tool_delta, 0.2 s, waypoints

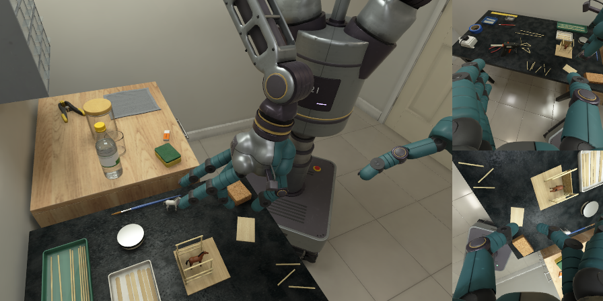R 82 597 471, -15 99 -8, -99 -16 -6, 46, tips 0 -39 232, 37 164 207, 0 36 234, -37 164 206. L 450 466 383, -63 57 -52, -64 0 77, 202, tips 0 120 232, 37 -117 234, 0 -117 234, -37 -117 234. Camera 753, 4 66 75, 100 -6 0

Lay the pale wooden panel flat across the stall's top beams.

R482478536512494512501t500500500i500500500m500500500r500500500 L500500500500500500500
